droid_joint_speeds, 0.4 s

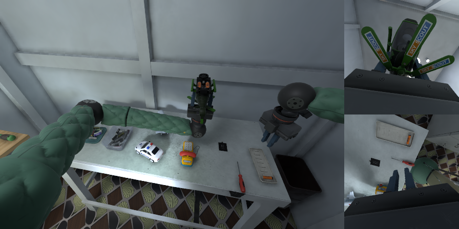R joints 97 68 -98 132 90 -88 -56, 565 -305 250, -1 -2 -100, -86 -51 1, 17. L joints 72 26 -100 105 -111 -102 97, 651 -30 399, 0 0 100, -1 100 0, 57. Torso joints 670. Base. Head 9 39. Camera 147 10 689, 76 13 -64, 16 -99 0

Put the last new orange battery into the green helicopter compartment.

[-0.37, 0.21, -0.16, -0.06, -0.43, 0.30, 0.46, 0.85, 0.00, 0.00, 0.00, -0.01, 0.00, 0.00, 0.00, 0.57, 0.003, 0.000, 0.000, 0.000, 0.00, 0.00]
